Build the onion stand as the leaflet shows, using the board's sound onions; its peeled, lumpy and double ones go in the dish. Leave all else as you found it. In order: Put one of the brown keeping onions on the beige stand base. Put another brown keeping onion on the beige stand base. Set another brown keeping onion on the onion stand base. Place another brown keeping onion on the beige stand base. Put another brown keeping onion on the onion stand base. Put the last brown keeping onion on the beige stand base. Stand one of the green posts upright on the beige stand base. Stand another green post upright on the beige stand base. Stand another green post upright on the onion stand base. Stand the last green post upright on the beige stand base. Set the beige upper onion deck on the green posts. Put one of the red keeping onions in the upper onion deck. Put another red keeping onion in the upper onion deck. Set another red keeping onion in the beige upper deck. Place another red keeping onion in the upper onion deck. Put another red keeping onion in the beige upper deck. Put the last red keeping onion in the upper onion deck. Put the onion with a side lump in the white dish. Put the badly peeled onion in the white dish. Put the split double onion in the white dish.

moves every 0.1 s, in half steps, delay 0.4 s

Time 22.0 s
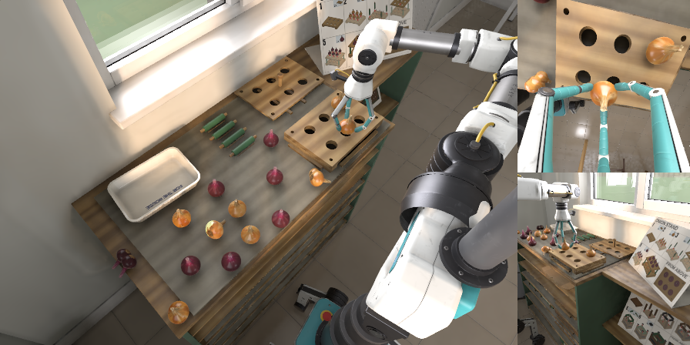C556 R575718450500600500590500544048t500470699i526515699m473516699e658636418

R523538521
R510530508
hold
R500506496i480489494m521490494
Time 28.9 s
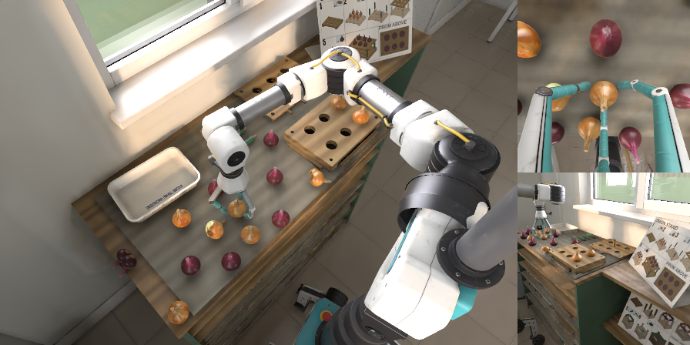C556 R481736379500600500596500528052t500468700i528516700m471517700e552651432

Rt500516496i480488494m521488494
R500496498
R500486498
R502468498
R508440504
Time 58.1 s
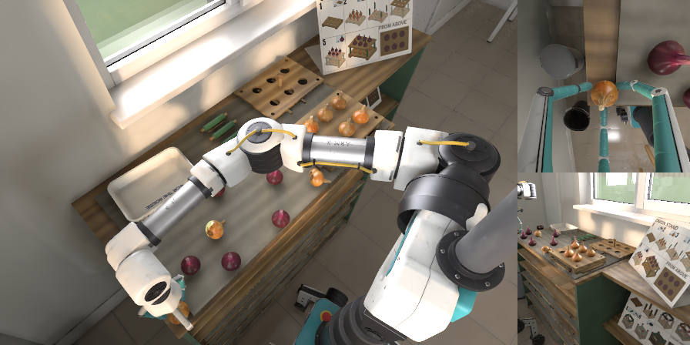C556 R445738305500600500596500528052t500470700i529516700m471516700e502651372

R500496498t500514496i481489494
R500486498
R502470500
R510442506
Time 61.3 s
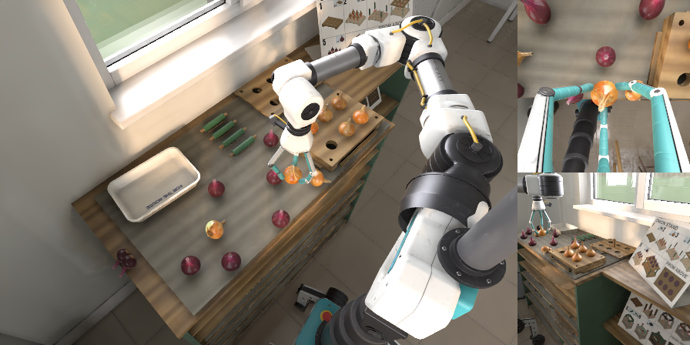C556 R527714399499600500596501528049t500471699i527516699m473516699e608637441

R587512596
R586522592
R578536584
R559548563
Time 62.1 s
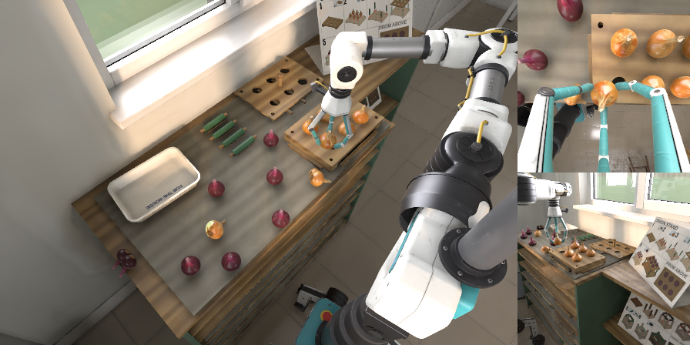C556 R556719433500600499596500528049t500471699i527516699m473516699e646638427

hold
hold
hold
R500500498t500506499i490495498m510495498
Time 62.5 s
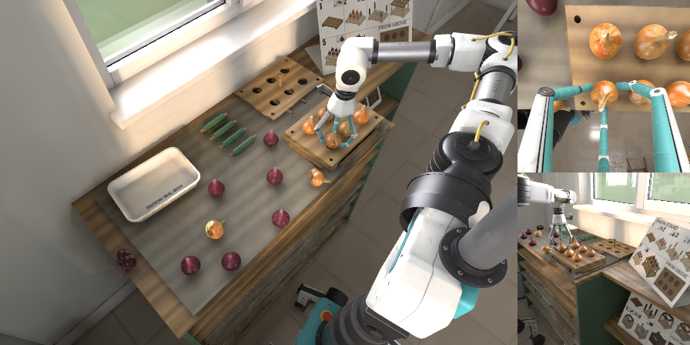C556 R560728437500600500596500528049t500471699i527516699m473516699e646638427

Rt500501500i499500500m500500501
Rt500499500i501501500m499500500
Rt500499500i501501500m499501500
R500500498t500498500i501501500m499501500
R500498498t500497500i502501500m498501500
R498486496t500491500i506503500m494503500
R492472496i505503500
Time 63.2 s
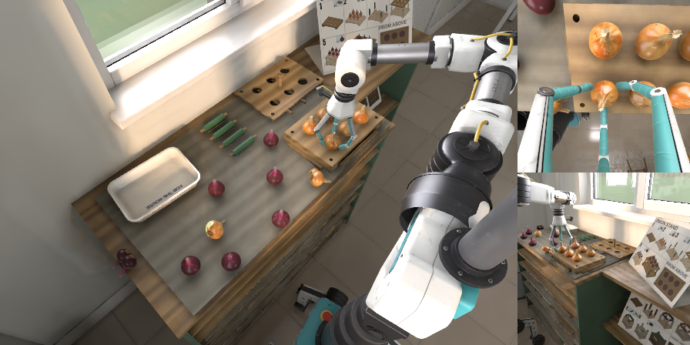C556 R560728437500600500596500528052t500469699i529516699m471517699e646638427

R464458494
R432454493502504500500t500499501m499501500
R400462489506512498500
R383472486512524497500e383494558
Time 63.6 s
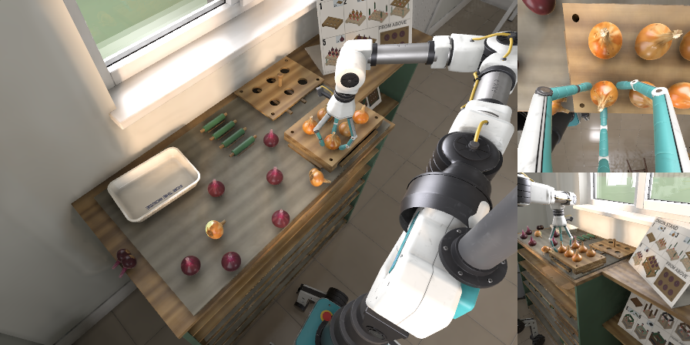C556 R559726437500600500596500528065t500461699i534519699m466519699e646638427

R383482484518532495500e369492554
R393488487520538495500e374490544
R407494487522540495500e376500532
R414496488522542495500e381500524
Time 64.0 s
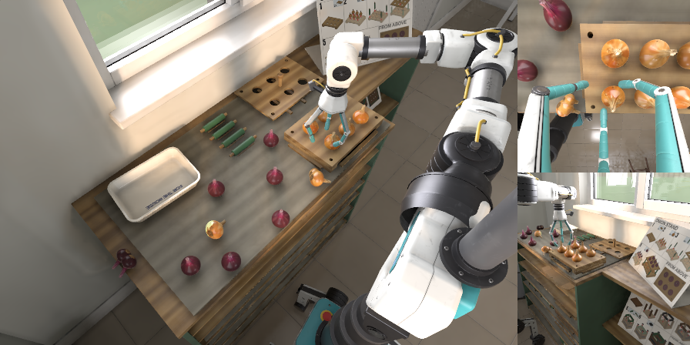C556 R548721436500600502597499524067t500460700i535520699m465520699e632638434

R418496488522542495500
R422498488522542495500
R424498488522540495500
R424498488522540495500
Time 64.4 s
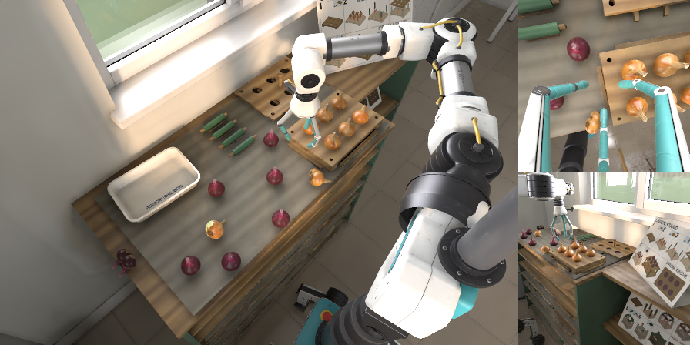C556 R529719435505599513600494501067t500460700i535520699m465520699e609637441

R422500488522540495500
R422500490522540495500
R418502490522540495500
R414502490522542495500
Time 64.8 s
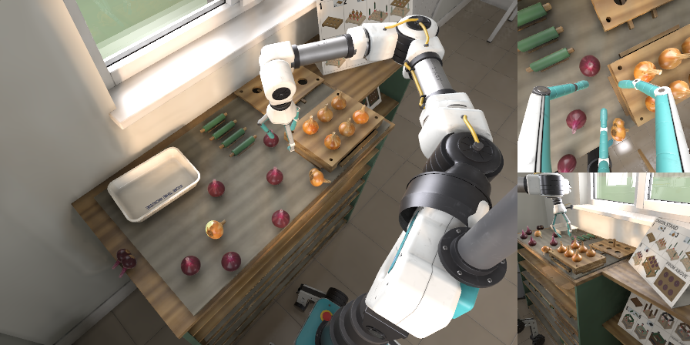C556 R514719434514596524596493472067t500460700i535520699m465520699e588637442

R404506489522542495500
R396514489520540495500e362500445
R402530489518532497500e377498442
R420544492514522499500e402508447
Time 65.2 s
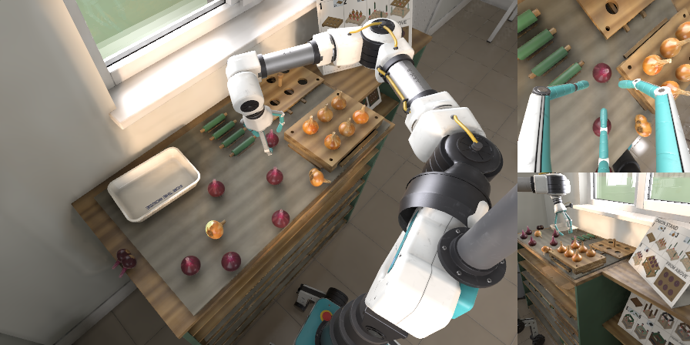C556 R503719433523592531587494451067t500460700i535520699m465520699e566638438

R454548496508512500500e442520465
R484540501
R500522504
hold
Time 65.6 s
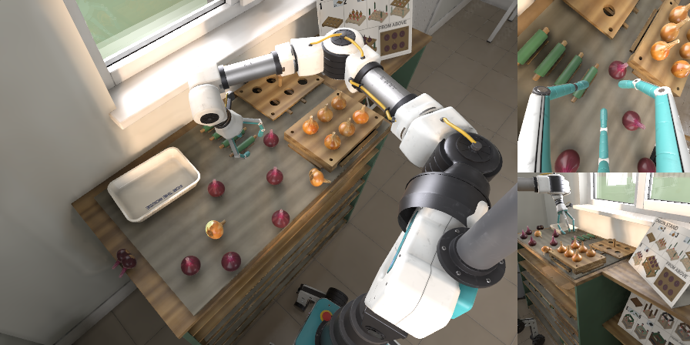C556 R486722432534587535574498432067t500460700i535520699m465520699e544639428

R502502498
hold
hold
Rt500498499i494497500m506496500
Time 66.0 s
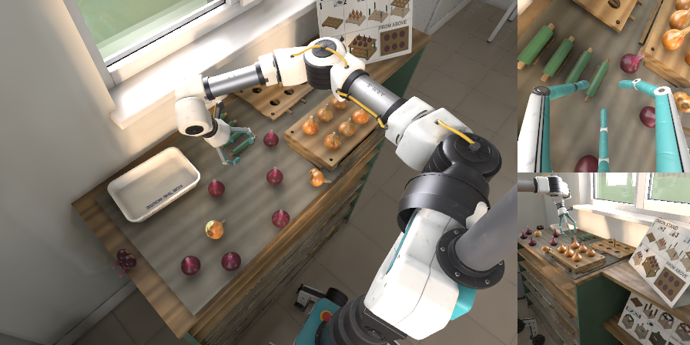C556 R482729433535587535571500430067t500460700i535520699m465520699e541641426

Rt500498500i496498502m503498502
Rm503498502
Ri496498502m504498502
Ri494497501m506497501
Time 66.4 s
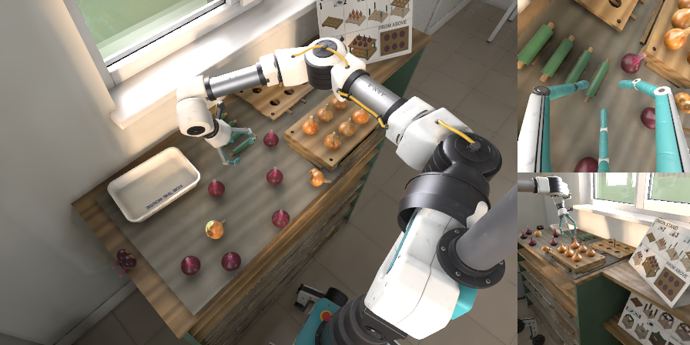C556 R482729433535587535571500430066t500459700i534519699m466520699e541641426

Ri494496500m506496500
Ri493496500m507496500
Ri493496499m507496499
Ri493496499m507496499
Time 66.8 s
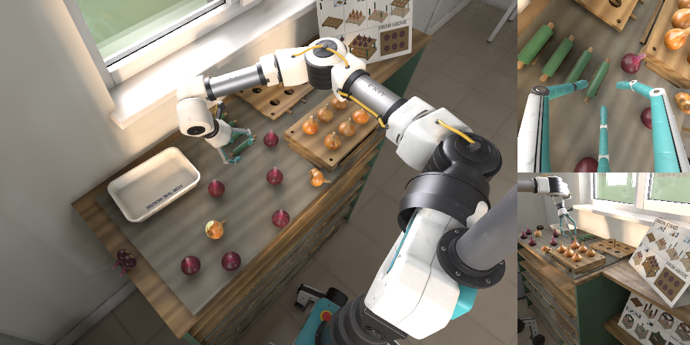C556 R482729433535587535571500430058t500458700i528516702m472516702e541641426

Ri493496499m507496499
Ri494496500m506496500
Ri494496500m506497500
Ri494496499m506496499
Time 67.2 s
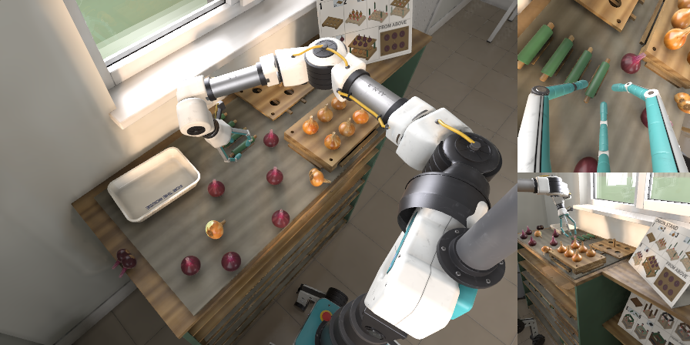C556 R482729433535587535571500430044t500458700i519511701m481511701e541641426

R502498498i494497499m507496499
R502506502502502500500
R504516506
R509532512
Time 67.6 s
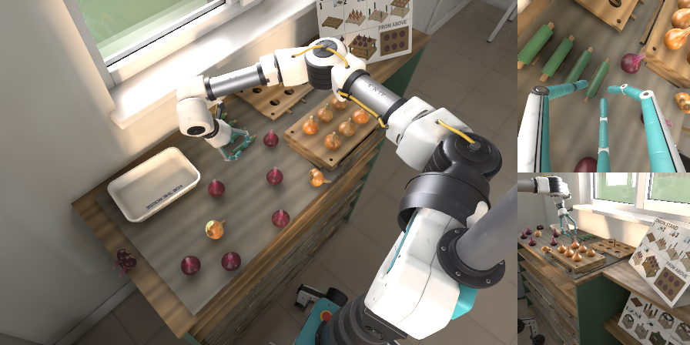C556 R482729433535587535571500430034t500458700i512507701m488507701e541641426

R513540517
R515538517
R511528513500502500500
R508514504
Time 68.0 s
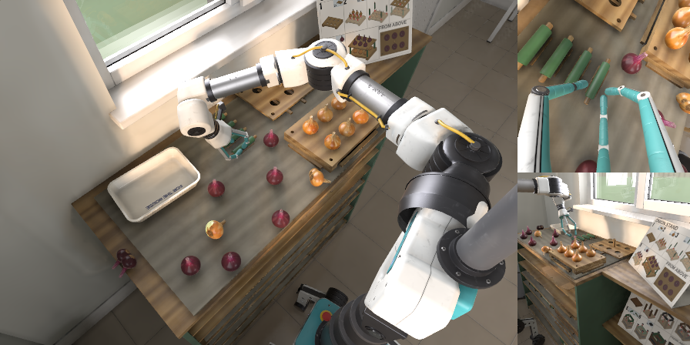C556 R483732434535587535571500429027t500458700i508505700m493504700e541643426

hold
hold
hold
hold
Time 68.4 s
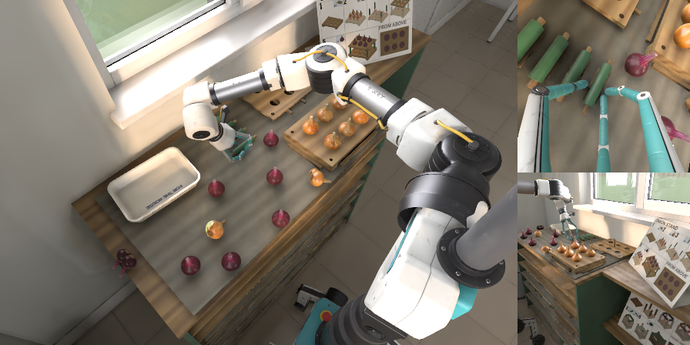C556 R485738437536587535570500429027t500458700i508505700m493504700e542646427

hold
R498496496
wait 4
Rt500510501i498499500m502499500
hold
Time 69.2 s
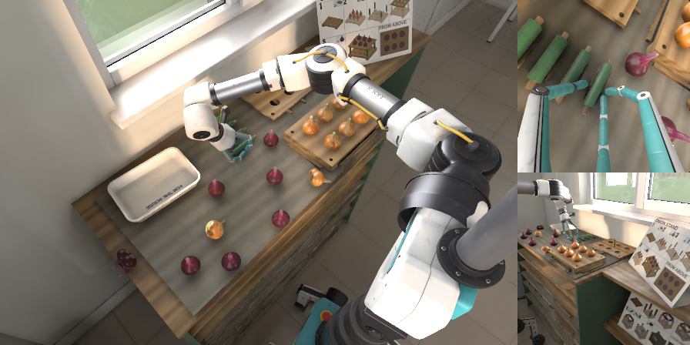C556 R485738436536587535570500429027t500458700i508505700m493504700e542646427

Rt500510500
Rt500511499
Rt500511499
Rt500510500
Rt500511499
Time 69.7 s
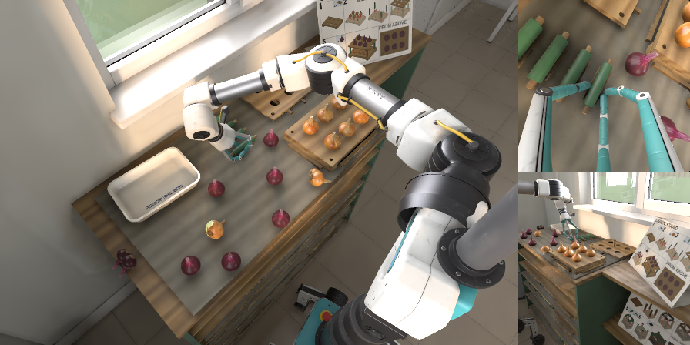C556 R485738436536587535570500429019t500467701i507504700m494503700e542646427

Rt500513498m500499499
Rt500515496m501497498
Ri499498499m501496497
Rt500515496i498497499m502494497
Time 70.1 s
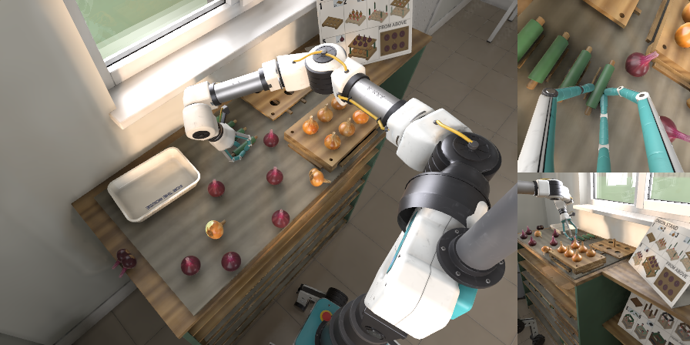C556 R485738437535587535570500429015t500473701i506504700m494504700e542645427

Ri497496498m502491497
hold
R502498496
R504486496
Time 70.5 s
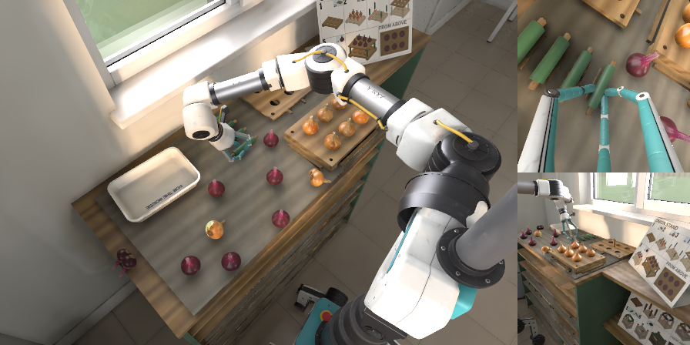C556 R485738437535587535570501429014t500476700i506505700m494506699e542645427

R506470498
R520442509
R537420522498500504500
R566414541491502512500
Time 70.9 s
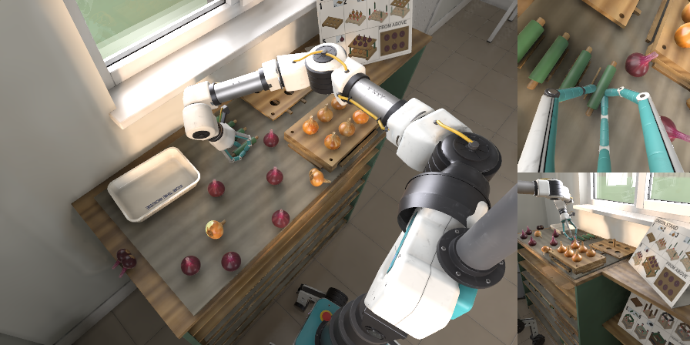C556 R485738437535587535570500429014t500477700i506505699m494506699e542645427

R591420557485504521500
R605436565479508529500
R605452565476508535500
R597464561474510537500
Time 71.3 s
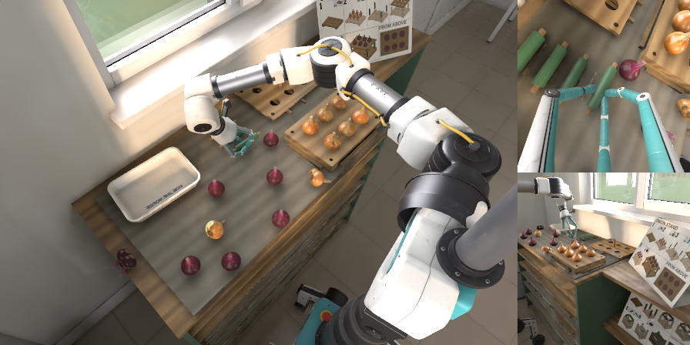C556 R490726440533588534570501429014t500477700i505506699m493506699e551639432

R591474557474508537500
R586478552472510539500
R582482550472508539500
R580484548472510539500
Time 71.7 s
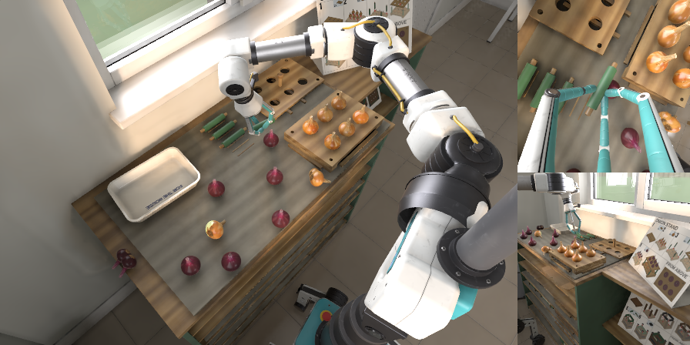C556 R505718450519596522567504426014t500477700i505506699m493506699e583636442

R578486546474508539500
R576488546474510539500
R574488546474508539500
R576490546474508539500
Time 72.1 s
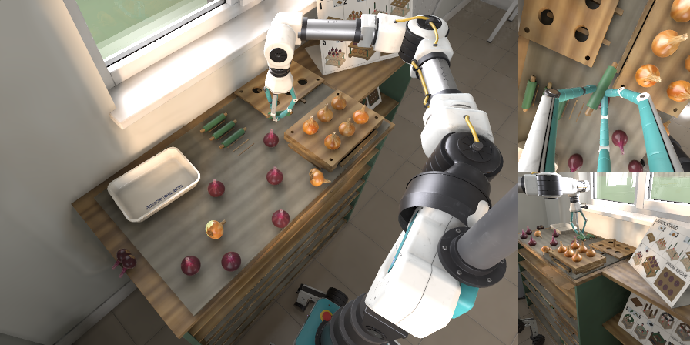C556 R518715458497600505562506422014t500477700i505506699m493506699e612638441

R576490546474508539500
R578490548474510541500
R578490548474510541500
R582490550474510541500
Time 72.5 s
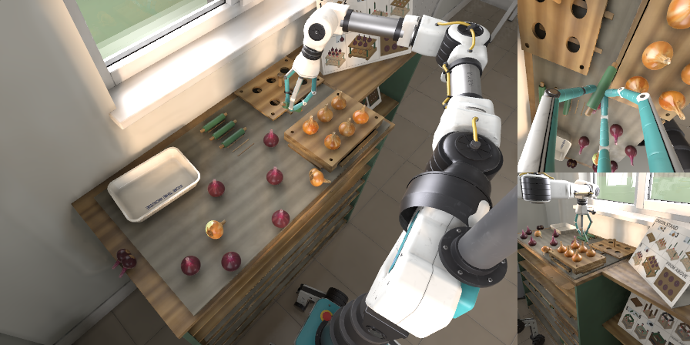C556 R530714466474596490556507417014t500477700i505506699m493506699e632639434

R586492552474510539500
R593490557474510539500
R599490561474510539500
R609488565476508537500
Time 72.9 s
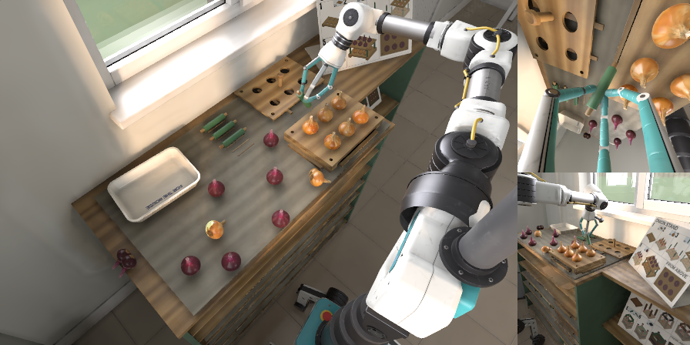C556 R542712473452585477550505414014t500477700i505506699m493506699e643638428

R611488567480506531500
R603490563487504521500
R586492552493504514500
R555500531498502506500
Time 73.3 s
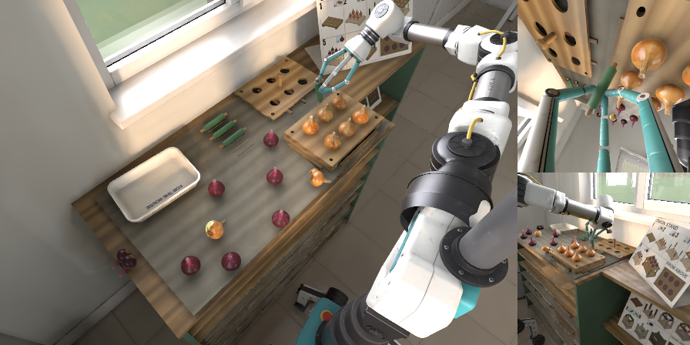C556 R557709483433567468544501410014t500477700i505506699m493506699e645639427

R527508511
R506508498
R500504494
hold
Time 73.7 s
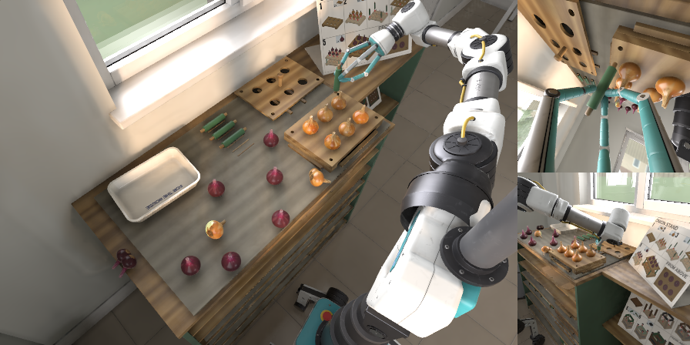C556 R574708495424554465541500409014t500477700i505506699m493506699e637645431

hold
hold
hold
hold
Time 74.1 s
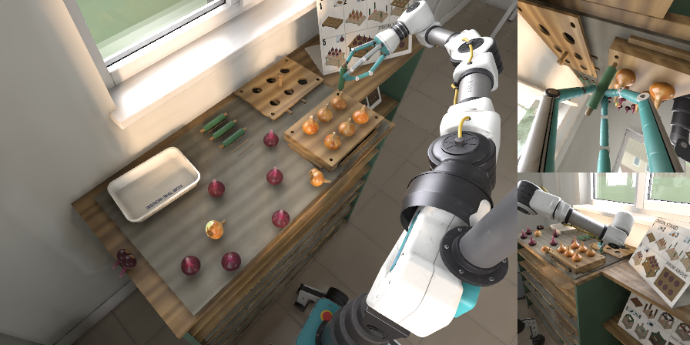C556 R576709496424554465542500409014t500477700i505506699m493506699e636646432

hold
hold
hold
hold
R498496490
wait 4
R500498494502500502500
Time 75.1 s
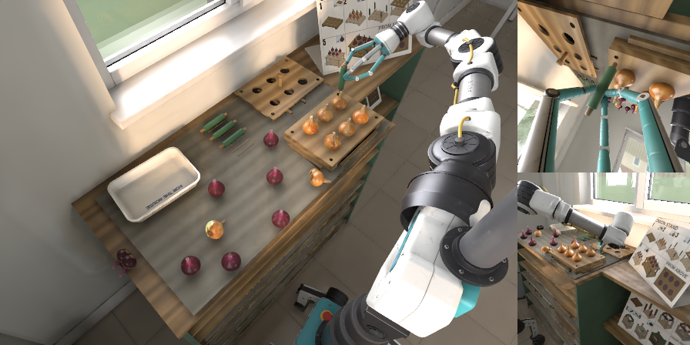C556 R575710496424554465542500409014t500477700i505506699m493506699e636646432

R504502494506500504500
R506506496508500506500
R508508496
R506508496504500504500
R500508494
R496508492
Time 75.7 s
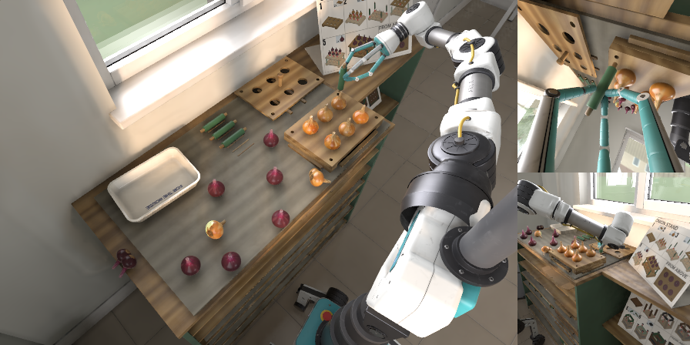C556 R576710496423554466542502409014t500477700i505506699m493506699e637645431

R494508490
R494506490
R496506492
R500506492
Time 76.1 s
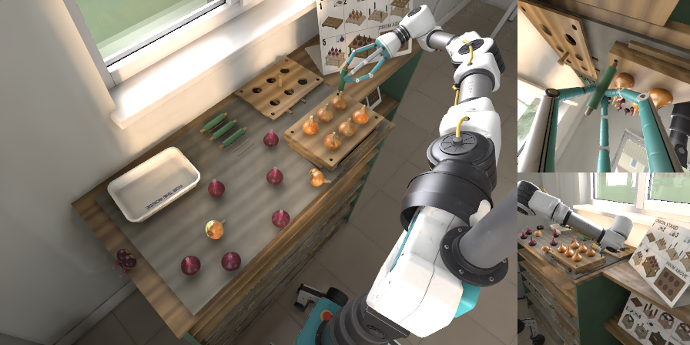C556 R576712496422553467542505409014t500477700i505506699m493506699e637646432

R500508494
R500510494
R500512494
R500510494
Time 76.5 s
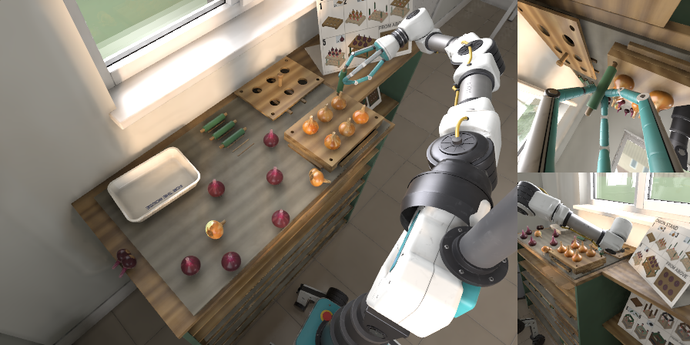C556 R576714496422553467542505409014t500477700i505506699m493506699e637647432

R498506492
R498500492
hold
hold
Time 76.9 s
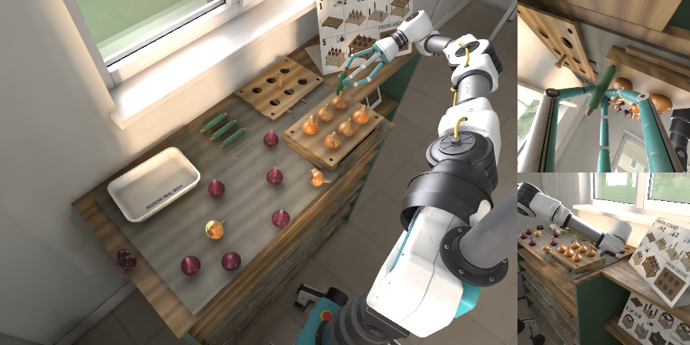C556 R576717496422553467542505409014t500477700i505506699m493506699e635648432

Rt500490500i499500500m499497501
Ri499500500m498495501
Rt500490500i500501500m498494502
Rt500490500i501500500m500498501
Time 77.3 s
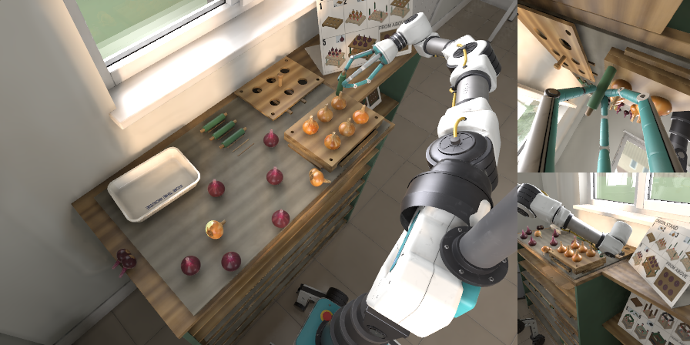C556 R576717496422553467542505409014t500477700i505506699m493506699e635648432

Rt500490500i502499500m501502500
hold
Ri502499500m501503499
hold
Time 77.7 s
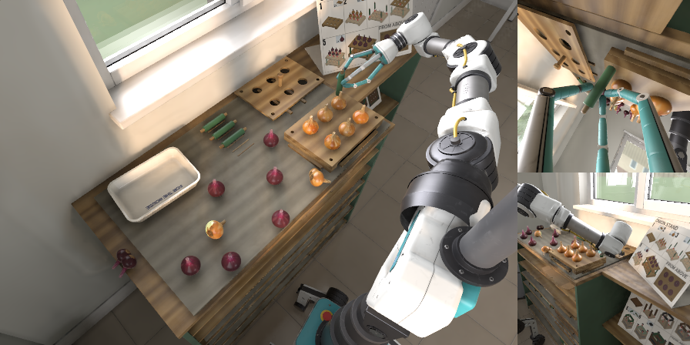C556 R576717496422553467542505409021t500466700i505506699m491501701e635648432

hold
hold
hold
R500496490t500500499
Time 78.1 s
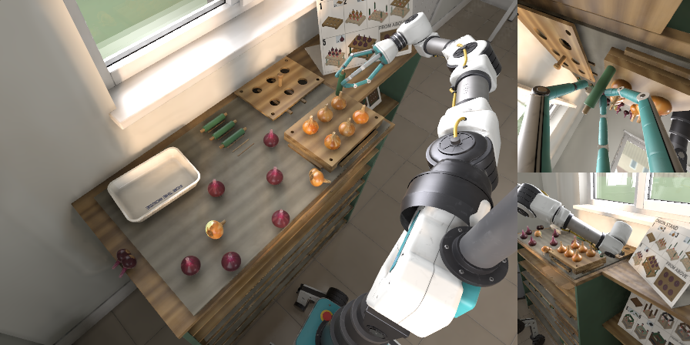C556 R576717496422553467542505409027t500458700i507505699m493504700e635648432

R503494488
R512488493
R520476497
R528450503
R528420501
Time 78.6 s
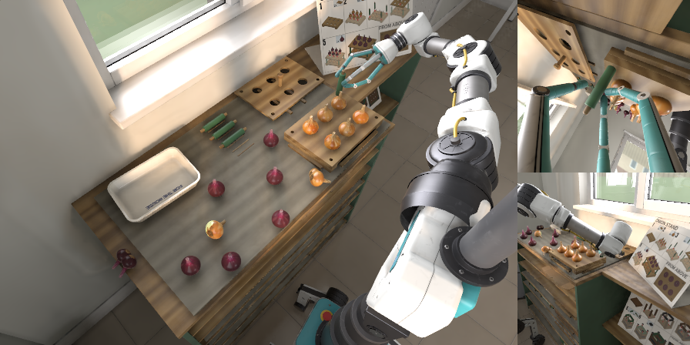C556 R576717496422553467542505409027t500458700i507505699m493504700e636648432

R502398490504500496500
R469390472506498492500
R428404454509496486500
R401426443513496481500
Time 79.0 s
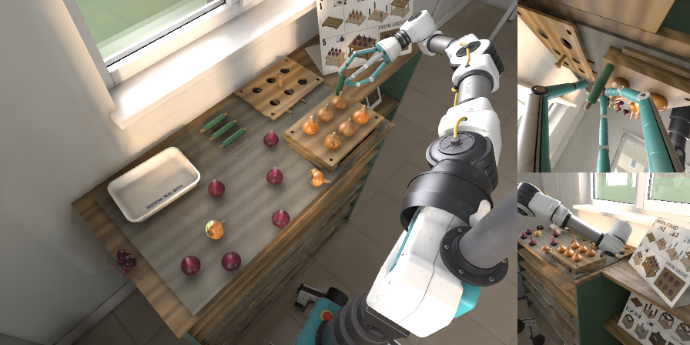C556 R579713496422553467542505409027t500458699i507505699m493504700e638646431

R383450436517494477500
R377464434521492473500
R377474434524492469500
R377482434524492465500
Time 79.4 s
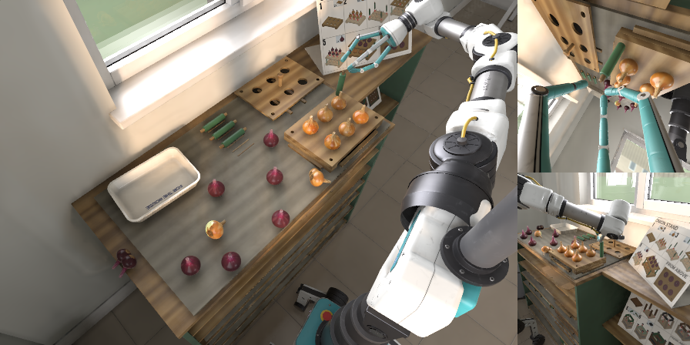C556 R571695491426560469544506410027t500458699i507505699m493504700e647637426

R379486434526492463500
R383488436526490463500
R389490441528490463500
R393492443528490463500
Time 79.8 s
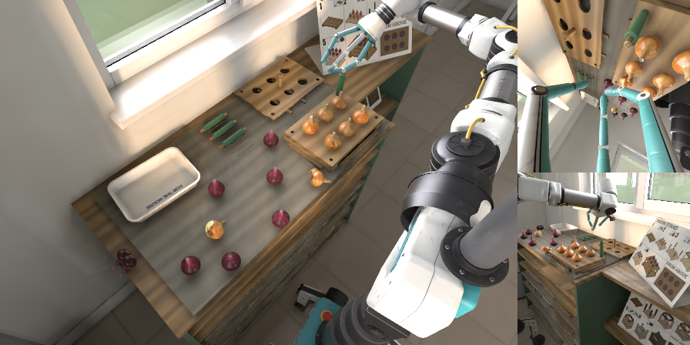C556 R551692480440576475549510413027t500458699i507505699m493504700e648635426

R395492443528492463500e395506549
R397492443526492461500e382498546
R397492441526492461500
R397494441528492461500
